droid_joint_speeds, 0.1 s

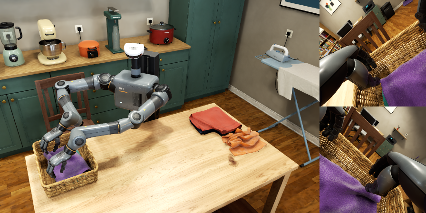R joints 61 69 -69 112 30 -80 95, 655 -260 869, 22 -13 -97, 85 -47 26, 26, tips 17 25 124, 25 68 125, 6 69 125, -15 69 121. L joints 79 4 -48 39 50 -50 13, 768 -121 862, 12 -8 -99, -81 56 -15, 27, tips 17 -25 124, 25 -69 125, 6 -69 124, -15 -69 121. Torso joints 515. Base. Camera 1532 722 1915, -80 -29 -53, -36 93 3

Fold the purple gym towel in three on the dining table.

[-0.02, -0.02, 0.00, -0.02, -0.03, 0.01, 0.00, 0.72, 0.000, 0.000, 0.000, 0.000, 0.000, 0.000, 0.000, 0.000, 0.000, 0.000, 0.000, 0.000, -0.05, -0.01, 0.06, 0.02, -0.07, -0.01, -0.01, 0.72, 0.000, 0.000, 0.000, 0.000, 0.000, 0.000, 0.000, 0.000, 0.000, 0.000, 0.000, 0.000, -0.086, 0.000, 0.000, 0.00]
